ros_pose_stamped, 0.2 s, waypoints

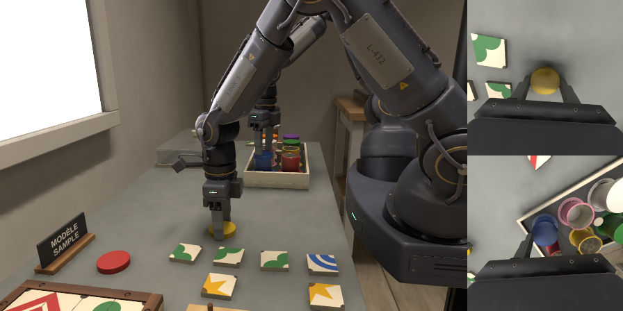R 401 -181 108, 2 -2 -100, -41 -91 0, 50. L 465 128 13, 0 0 -100, -2 -100 0, 59. Base. Camera 321 740 366, 18 -94 -29, -98 -18 -3
right_pose: {position: {x: 0.4014, y: -0.1808, z: 0.1077}, orientation: {x: 0.978, y: -0.209, z: 0.013, w: 0.005}}
right_gripper: {position: 0.0497}
left_pose: {position: {x: 0.4652, y: 0.1282, z: 0.0130}, orientation: {x: -1.000, y: 0.011, z: 0.002, w: 0.001}}
left_gripper: {position: 0.0589}
base: {forward: 0.0000, left: 0.0000, turn_left: 0.000}

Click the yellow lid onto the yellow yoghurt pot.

right_pose: {position: {x: 0.4011, y: -0.1804, z: 0.1081}, orientation: {x: 0.978, y: -0.209, z: 0.014, w: 0.005}}
right_gripper: {position: 0.0457}
left_pose: {position: {x: 0.4652, y: 0.1282, z: 0.0126}, orientation: {x: -1.000, y: 0.011, z: 0.002, w: 0.001}}
left_gripper: {position: 0.0540}
base: {forward: -0.0002, left: -0.0001, turn_left: 0.000}
